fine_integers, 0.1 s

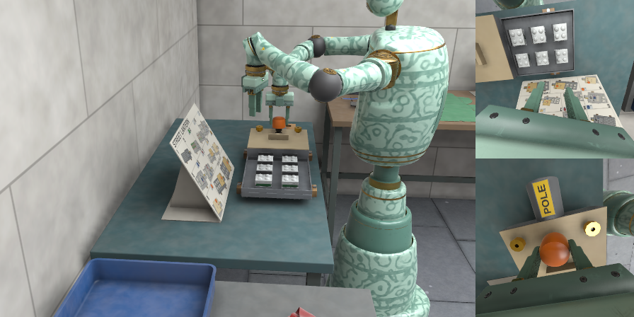R 441 24 144, 0 0 -100, -97 -26 0, 53. L 421 398 302, 0 0 -100, 7 100 0, 40. Base. Camera -67 1894 792, 32 -86 -39, -94 -35 0
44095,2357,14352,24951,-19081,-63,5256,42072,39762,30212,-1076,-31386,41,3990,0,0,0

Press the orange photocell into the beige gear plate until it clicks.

44099,2356,14011,24957,-19085,-61,4286,42102,39727,30202,-1077,-31385,37,3990,2,-4,1
